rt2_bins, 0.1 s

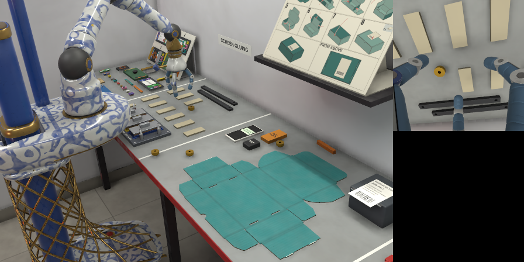R 516 177 90, 0 -4 -100, 63 77 -3, 92, tips 0 -59 147, 45 26 147, -43 25 147. Base. Camera -217 -1439 808, 39 79 -47, 87 -48 -7

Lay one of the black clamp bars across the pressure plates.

0 143 125 128 129 128 106 112 128 131 128 130 130 128 126 129 129 128 128 128
